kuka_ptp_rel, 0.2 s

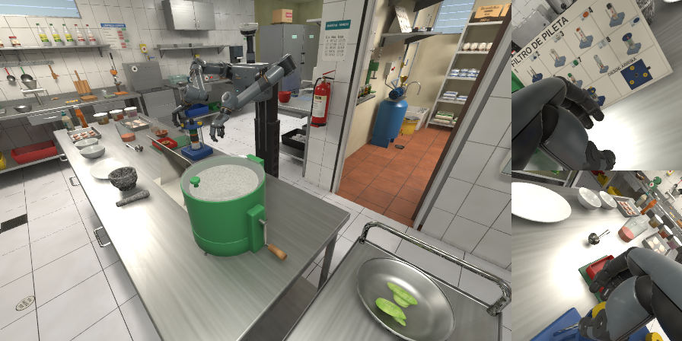R joints 103 19 -105 69 87 -91 133, 659 -13 232, -1 0 -100, 42 -91 0, 34, tips 19 22 124, 26 73 125, 6 73 124, -13 40 67. L joints 95 83 -118 124 42 -48 95, 577 252 193, 0 -1 -100, -98 -17 1, 40, tips 17 -19 123, 26 -75 125, 6 -75 124, -13 -40 66. Torso joints 789. Base. Camera 1234 1223 656, -60 -61 -51, -70 71 -3

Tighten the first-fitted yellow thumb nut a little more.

R: PTP_REL {A1 0.08, A2 1.39, A3 -0.22, A4 2.48, A5 -0.01, A6 0.18, A7 1.01}
R: GRIP(35.8)
L: PTP_REL {A1 -0.19, A2 -0.84, A3 0.04, A4 -1.12, A5 0.53, A6 0.45, A7 -0.25}
L: GRIP(40.6)
